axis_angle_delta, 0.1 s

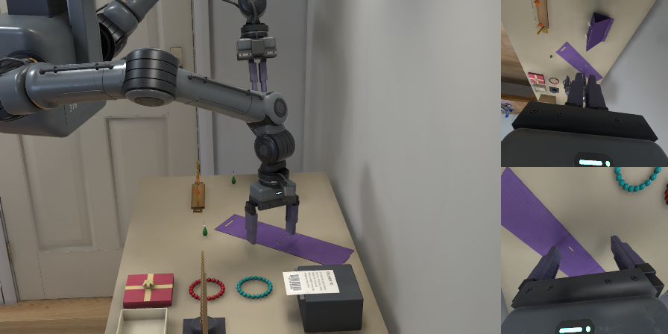R 577 -139 51, -2 -7 -100, -75 -66 6, 94. L 497 131 305, 14 -32 -94, 94 33 3, 12. Base. Camera 794 -1386 798, -19 89 -42, 98 20 -1

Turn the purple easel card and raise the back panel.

right position: 4.1 2.0 -1.1; rotation: 0.17 0.01 0.99 16.2
left position: -1.8 1.5 -2.7; rotation: -0.12 -0.45 -0.89 20.8
base: 0.0 0.0 0.0
